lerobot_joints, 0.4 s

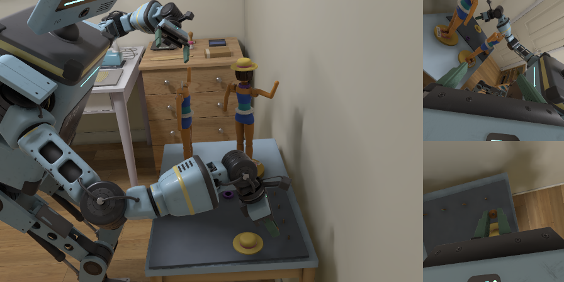R joints 81 32 -39 71 43 -77 17, 693 -325 64, 41 3 -91, 6 -100 0, 17. L joints 98 90 -55 123 150 -62 -19, 387 260 364, 9 -90 -43, -71 -36 60, 110. Torso joints 354. Base. Camera 595 -1066 741, -6 87 -49, 100 4 -5
{"right_j1.pos": 80.9, "right_j2.pos": 32.2, "right_j3.pos": -39.2, "right_j4.pos": 71.4, "right_j5.pos": 42.8, "right_j6.pos": -77.1, "right_j7.pos": 16.7, "right_grip.pos": 16, "left_j1.pos": 98.3, "left_j2.pos": 90.5, "left_j3.pos": -54.6, "left_j4.pos": 122.5, "left_j5.pos": 150.4, "left_j6.pos": -62.0, "left_j7.pos": -19.0, "left_grip.pos": 100, "t1.pos": 354.3, "forward.pos": 0.0, "left.pos": 0.0, "turn_left.pos": 0.0}

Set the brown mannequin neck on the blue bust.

{"right_j1.pos": 87.9, "right_j2.pos": 33.5, "right_j3.pos": -36.9, "right_j4.pos": 78.5, "right_j5.pos": 46.8, "right_j6.pos": -89.9, "right_j7.pos": 16.9, "right_grip.pos": 14, "left_j1.pos": 98.3, "left_j2.pos": 90.5, "left_j3.pos": -54.6, "left_j4.pos": 122.5, "left_j5.pos": 150.4, "left_j6.pos": -62.0, "left_j7.pos": -19.0, "left_grip.pos": 100, "t1.pos": 354.4, "forward.pos": 0.0, "left.pos": 0.0, "turn_left.pos": 0.0}
